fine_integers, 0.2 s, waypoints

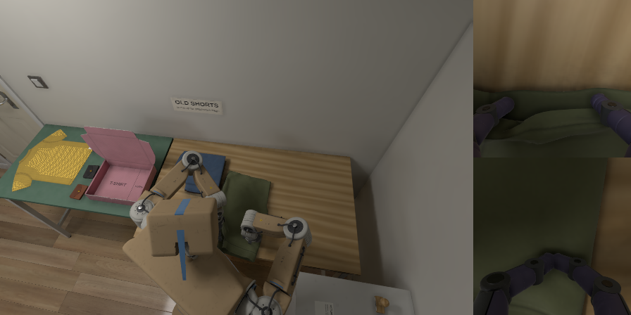R 306 -33 818, 15 6 -99, 38 -92 0, 0, tips 0 -4 144, 0 6 145. L 249 137 818, 0 0 -100, 73 69 0, 80, tips 0 49 146, 0 -48 146. Base. Camera -75 -302 2144, 45 39 -80, 61 -79 -5
30573,-3272,81787,-30397,-6028,-2547,0,0,-388,14415,0,558,14535,24890,13686,81784,-12436,-28837,71,7996,0,4856,14579,0,-4800,14639,0,0,0

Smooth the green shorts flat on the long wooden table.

30497,-3343,81661,-30389,-6025,-2549,29,0,2310,12611,0,-3437,11440,24816,13610,81753,-12436,-28843,68,8036,0,4870,14578,0,-4835,14595,0,4,2
